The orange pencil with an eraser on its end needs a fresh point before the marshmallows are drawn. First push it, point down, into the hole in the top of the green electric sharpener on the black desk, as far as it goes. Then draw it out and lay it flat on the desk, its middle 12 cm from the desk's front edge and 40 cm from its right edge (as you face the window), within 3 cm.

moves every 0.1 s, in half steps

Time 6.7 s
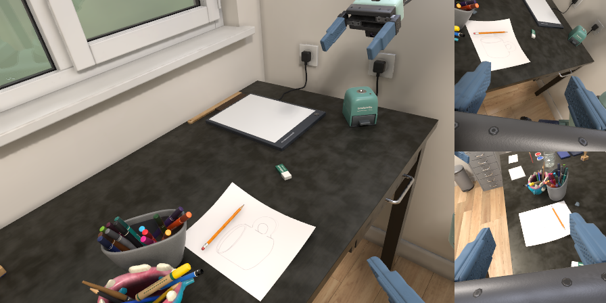C534 R551556409430542442436500577094e620502379 L513573292497541591592465518094e580514240

hold
R492504498
R481508495502498499500
R460520489504496495500
R436532482507494491500
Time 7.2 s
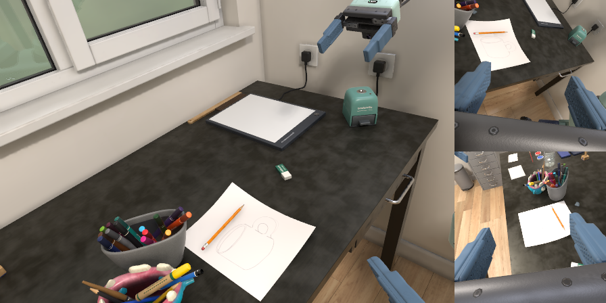C534 R548557408431544442435499576094e619502380 L513573292497541591592465518094e580514240

R415546476507492490500
R401556475509490490500
R397564473509490490500
R395570473511492491500
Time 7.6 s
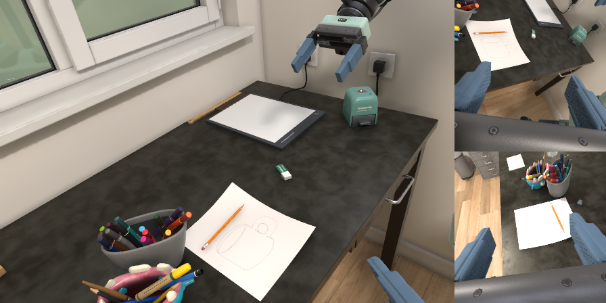C534 R533565404437550440431500573094e610503384 L513573292497541591592465518094e580514240

R400574472511492491500
R401576474511492491500
R403580475511492491500
R405584476511492491500
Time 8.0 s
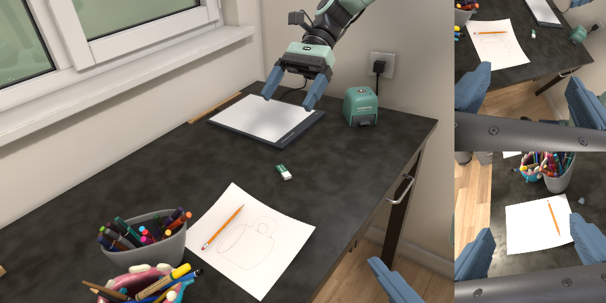C534 R519576400443556440428500569094e597508390 L513573292497541591592465518094e580514240

R407586476511492491500
R409588477508492492500
R411590477508492492500
R415592478508494492500
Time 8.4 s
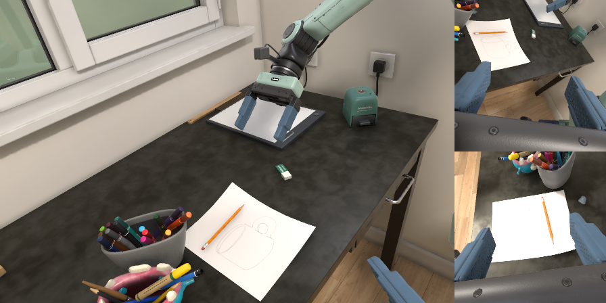C534 R501593395450563441424500565094e582515393 L513573292497541591592465518094e580514240

R419592479510494493500
R424588481510494494500
R438574483507494496500
R454556487505496495500
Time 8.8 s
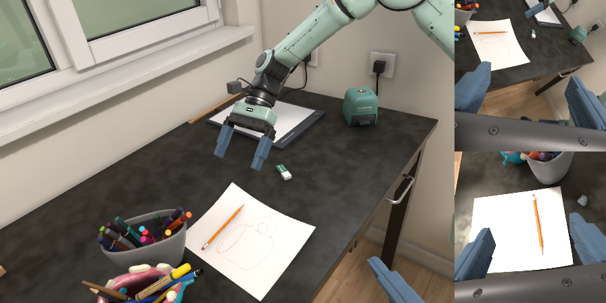C534 R488607392455568442421500562094e568525394 L513573292497541591592465518094e580514240

R472536494
R486518498502500499500
hold
hold
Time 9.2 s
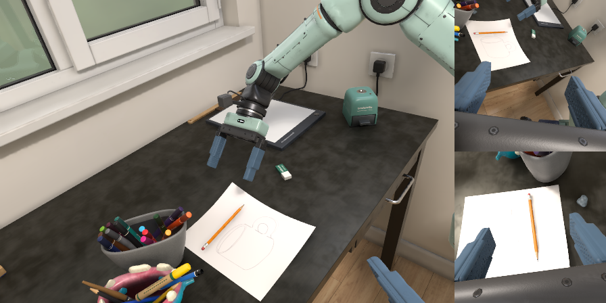C534 R484612391456570443421500561094e564529394 L513573292497541591592465518094e580514240

hold
R496512493500500500460
R492526485500500500460
R483552472500500500460
R475572462500502500474
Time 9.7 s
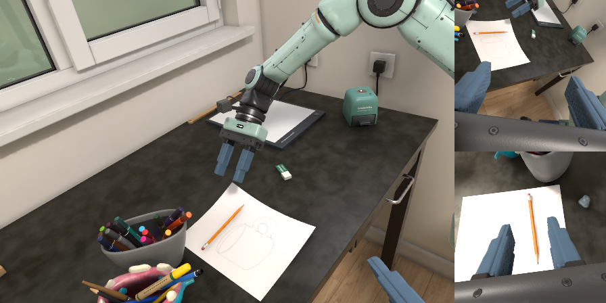C534 R483615389456570443421500561042e562530394 L513573292497541591592465518094e580514240

R472588453
R470592452
R473590457
R477582464
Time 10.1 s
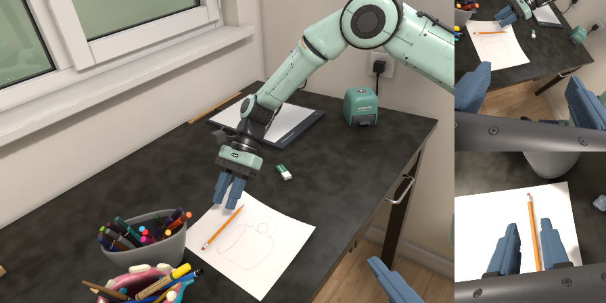C534 R478630381456570443421500562028e555539393 L513573292497541591592465518094e580514240

R485570479
R493554490
R499538498
R500522500
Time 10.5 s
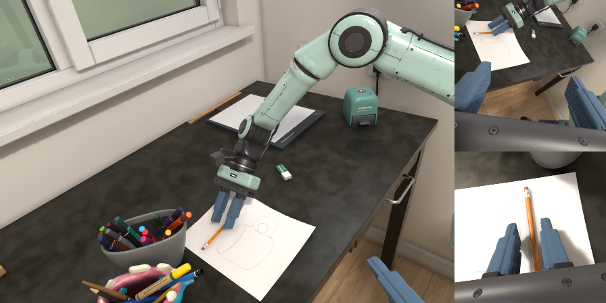C534 R477640378456570443421500562028e551546393 L513573292497541591592465518094e580514240

R500510500
hold
hold
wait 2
R500502500500500500490
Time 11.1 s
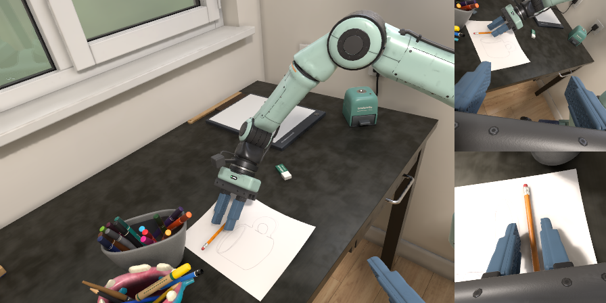C534 R477641378456569443421500562028e551546394 L513573292497541591592465518094e580514240

R500500500500500500490
R501500498500500500491
R501500498500500500491
R501500498500500500495
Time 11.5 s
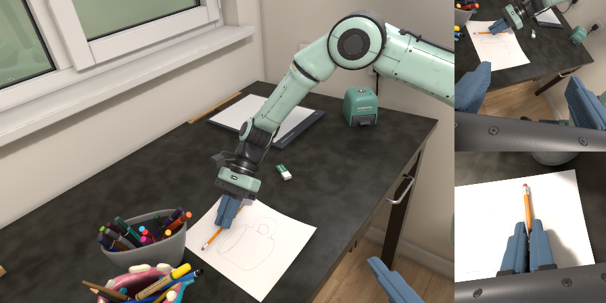C534 R477641378455569443421500562008e551546394 L513573292497541591592465518094e580514240

hold
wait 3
R500490500
R504478501
R517460505500498500500
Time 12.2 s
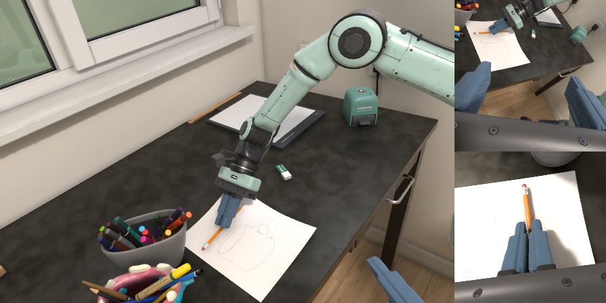C534 R477640378455569443421500562006e552545393 L513573292497541591592465518094e580514240

R539450509500494500500
R570450516500488500500
R598454521500484500500
R617466526500482500500
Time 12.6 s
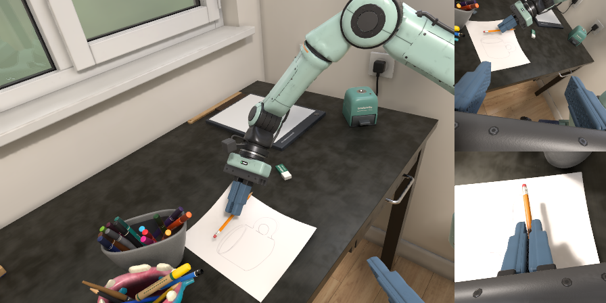C534 R484633380457569442419500559006e558537395 L513573292497541591592465518094e580514240

R627474529500480500500
R631484528498480499500
R633492529499478498500
R633502529499478498500
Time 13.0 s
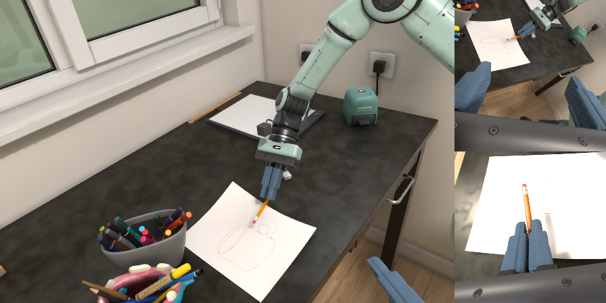C534 R507628385465569437413499549006e568529398 L513573292497541591592465518094e580514240

R633510529501478498500
R631520528500480500500
R627528527500480500500
R611540525498482499500
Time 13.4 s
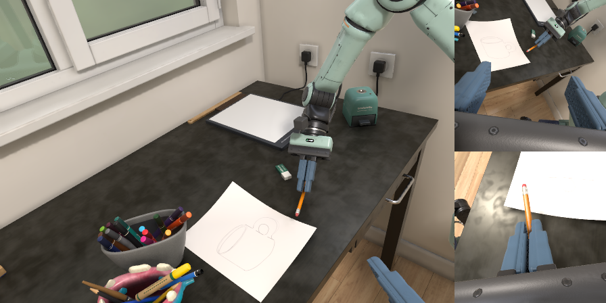C534 R529631390472570434408499538006e574526402 L513573292497541591592465518094e580514240

R592546521498486499500
R561548513501490498500
R533544507
R512534503
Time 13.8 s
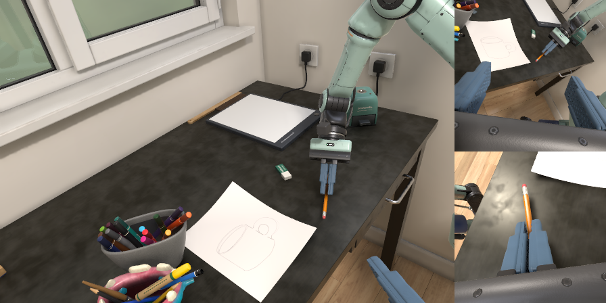C534 R542639393477569432405500532006e574530406 L513573292497541591592465518094e580514240

R504522501500500500500
hold
R500504500
hold
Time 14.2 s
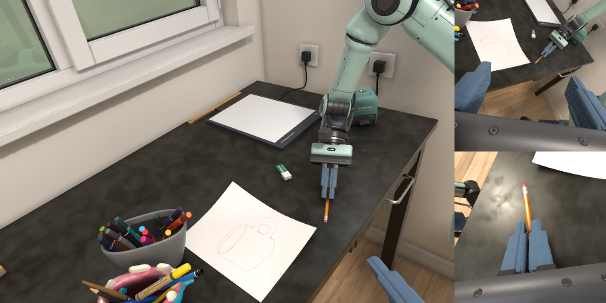C534 R542641393477569432405500532006e573533407 L513573292497541591592465518094e580514240

hold
R500500500500500500523
R500500500
hold
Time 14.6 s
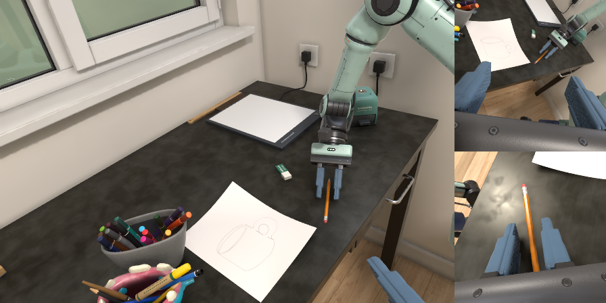C534 R542641393477569432405500532029e573533407 L513573292497541591592465518094e580514240

hold
R500498500505500497500
R500496500514500496500
R500496500530500490500
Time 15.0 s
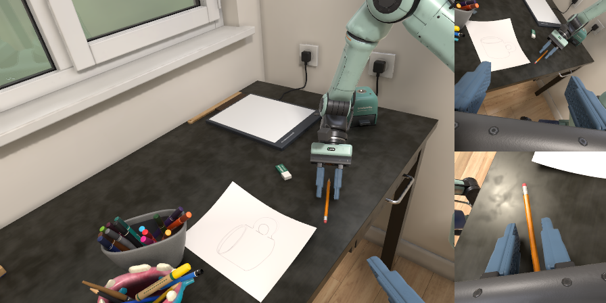C534 R542641393478571434405500532029e573531406 L513573292497541591592465518094e580514240

R501496498548498484500
R501498498562498480500
R500502500569498476500
R501504502571500476500
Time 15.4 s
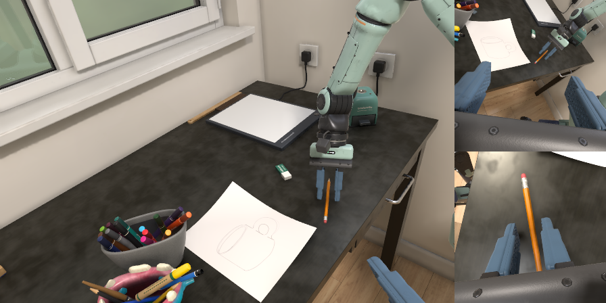C534 R543641393489592463405501531029e575521396 L513573292497541591592465518094e580514240

R499506504569500478500
R499504504566500481500e471472409
R498502501564500480500e455484392
R499500502561500482500
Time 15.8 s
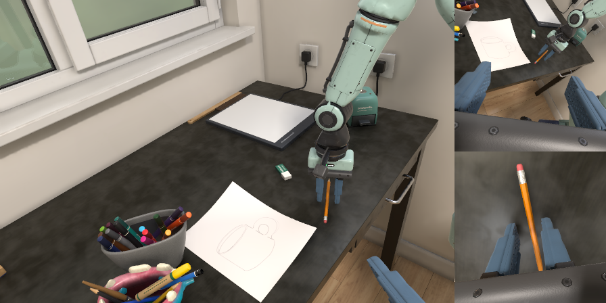C534 R543642393500600499405501531029e572516382 L513573292497541591592465518094e580514240

R499498504564500480500e433510332
R500494506569500478500
R498490506573500477500
R498488506575500475500
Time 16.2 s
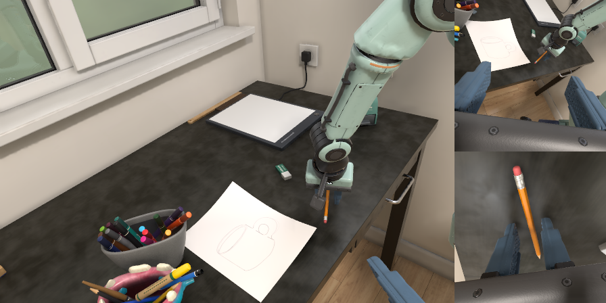C534 R543641394512592536405500531029e561519352 L513573292497541591592465518094e580514240

R499492504570500478500
R499500502559500481500
R499506502541498488500
R500508500523500492500
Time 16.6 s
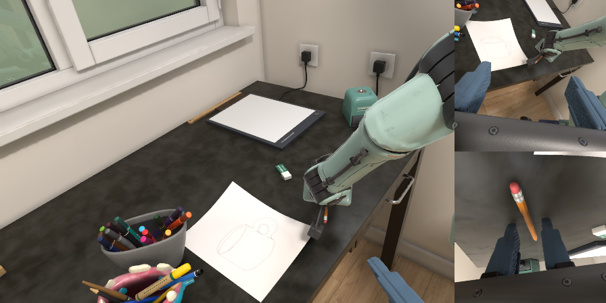C534 R542641394520575563405499531029e556536321 L513573292497541591592465518094e580514240

R502506501509500496500
R500504500
hold
hold
R500502500500500500470
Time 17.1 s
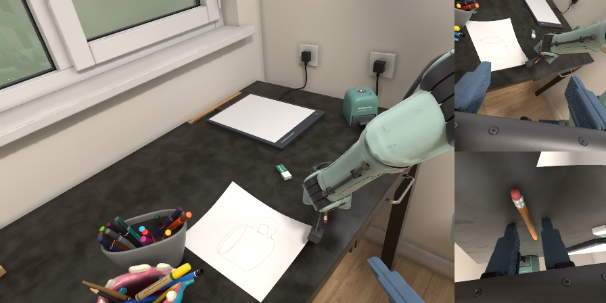C534 R542642394521573565405500531029e556539318 L513573292497541591592465518094e580514240

hold
hold
hold
hold
hold
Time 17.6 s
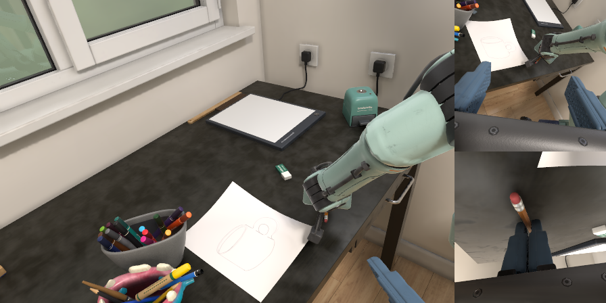C534 R542642394521573565405500531006e556539318 L513573292497541591592465518094e580514240

R499490502
R501478502499502502500
R506460510502508507500e518466509
R513448520506516516500e525460509
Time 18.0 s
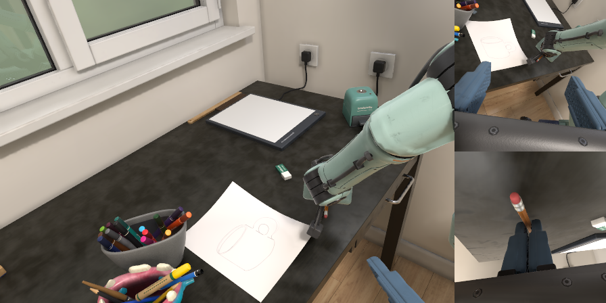C534 R543639394521573565405499532006e557537319 L513573292497541591592465518094e580514240

R521442537511528528500e526464503
R529444552514540539500
R531446561516548548500
R534448564517550550500
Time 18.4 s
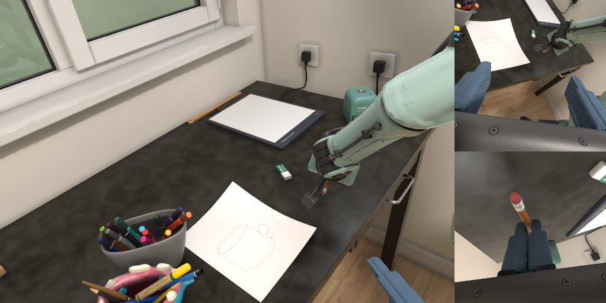C534 R547628403519573566419474552006e561531320 L513573292497541591592465518094e580514240

R534450564517552550500
R536452564517552550500
R536454566517552552500
R536454566517550552500
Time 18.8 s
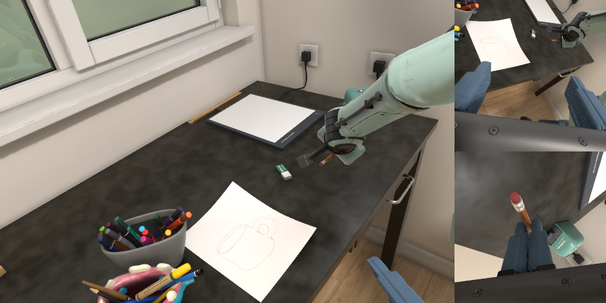C534 R553620414518572567449449569006e562529321 L513573292497541591592465518094e580514240

R536454564517550552500
R534456564517550552500
R534456564515550552500
R534458565515550552500
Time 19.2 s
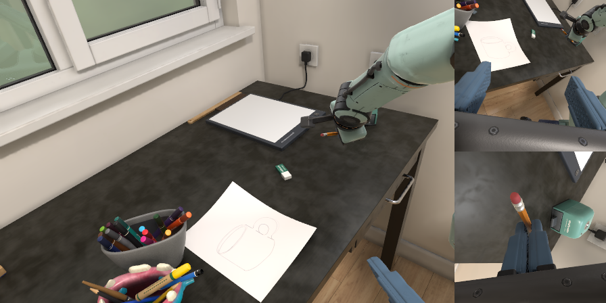C534 R559613424515572568489433573006e562526325 L513573292497541591592465518094e580514240

R536458564515550552500
R536460564514550554500
R536460564514550554500
R536462566512548553500e505476549
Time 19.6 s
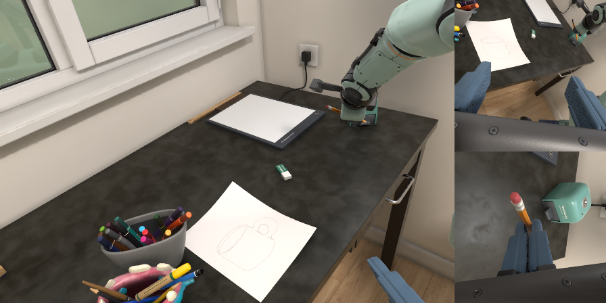C534 R565606435513571569531431565006e563522333 L513573292497541591592465518094e580514240

R534462565512548553500
R536462564512548553500
R534462564512548555500
R536464564512550555500
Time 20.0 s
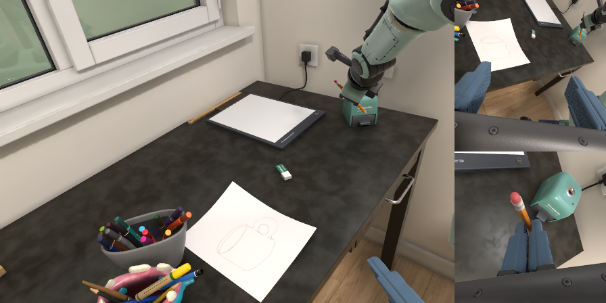C534 R570600446511570571567443547006e565517341 L513573292497541591592465518094e580514240

R536466564510550555500
R536468566510550555500e520478555
R534468565510548555500e522478556
R534468564510548555500e524480555
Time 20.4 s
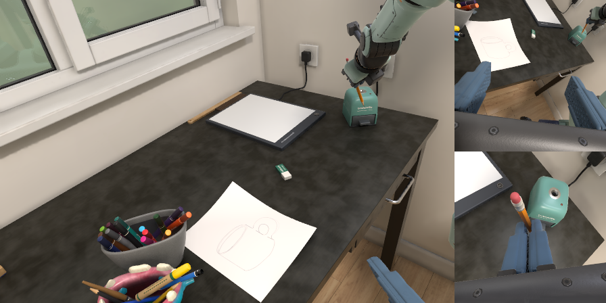C534 R576594457509569571592467521006e569513351 L513573292497541591592465518094e580514240

R534470564508546554500e529480554
R533472559508544552500e525484551
R528478549507536543500e518490540
R519482536505528533500e511494528
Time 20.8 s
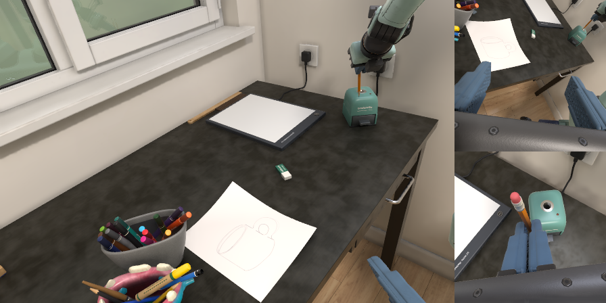C534 R581590466507569572600492498006e573510360 L513573292497541591592465518094e580514240

R511490520e506498516
R504496509
hold
hold
hold
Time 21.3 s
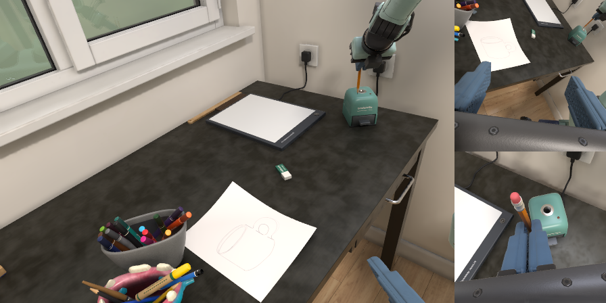C534 R582589468506568573600500491006e573510362 L513573292497541591592465518094e580514240

R506502510
R514502525
R526504547501500502500
R534506564
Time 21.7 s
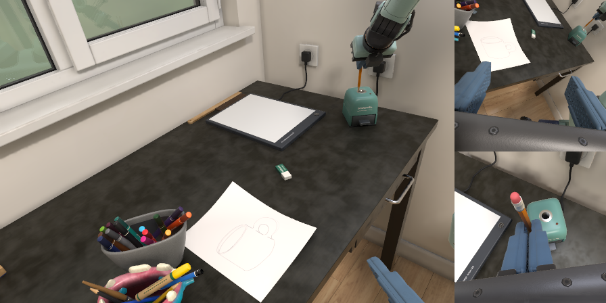C534 R584589472506568573600500491006e576509366 L513573292497541591592465518094e580514240

R540510573501500504500
R540512573
R529516558501500502500
R520524541
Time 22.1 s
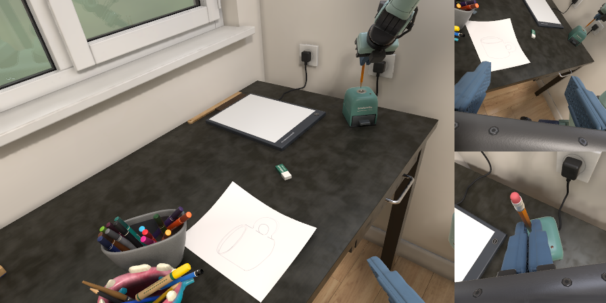C534 R591592484505568573600502491006e586507380 L513573292497541591592465518094e580514240

R509532521
R504538509
R501542502
R500544500
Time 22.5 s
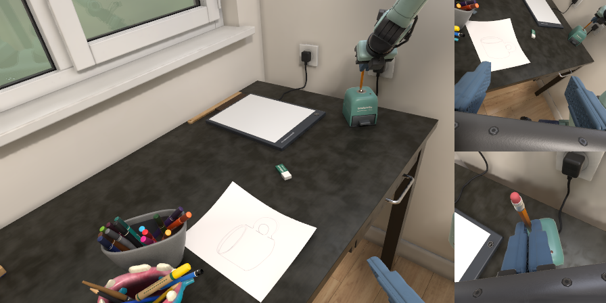C534 R592598486505568573600502491006e596507388 L513573292497541591592465518094e580514240

R500544500e612512560
R500540500e600518557
R498534499
R498528499
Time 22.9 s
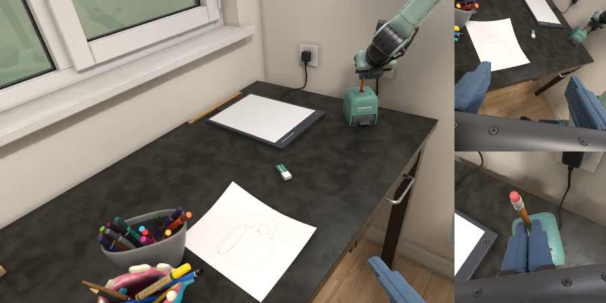C534 R592605486505568573600502491006e612510397 L513573292497541591592465518094e580514240

R498520499
R498514499
hold
hold
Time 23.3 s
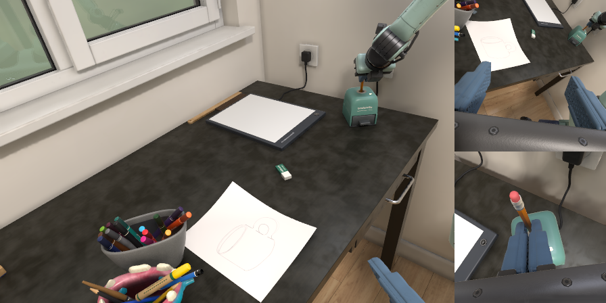C534 R592606486506567574600502491006e615511400 L513573291497540591592465518094e580514240

hold
hold
Re522508510
Re541514518
Re556520522
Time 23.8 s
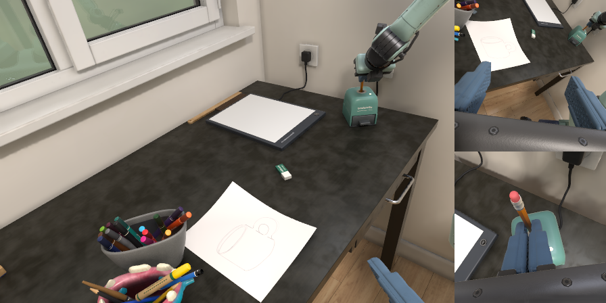C534 R592606486506567574600501491006e618512401 L513573291497540591592465518094e580514240

Re563524526
R499504502e561524521
R499492502e538510506
R500476500499500502500
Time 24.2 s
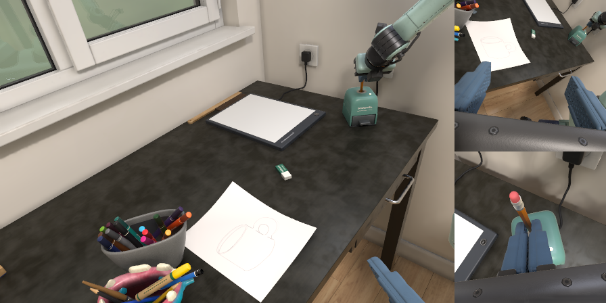C534 R592606486505568573600502491006e627515404 L513573292497541591592465518094e580514240

R500456500
R498442499
R495438495498500506500
R490444483494500515500
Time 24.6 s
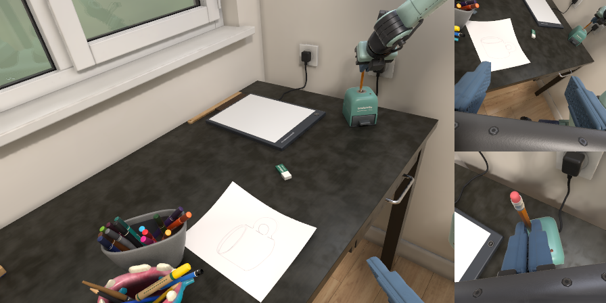C534 R592597485504568573600503491006e625510398 L512573292497541591592465518094e580514240

R479458463485500531500
R466476443477500545500
R456494426468502555500e610528485
R451508414461506560500e609540495
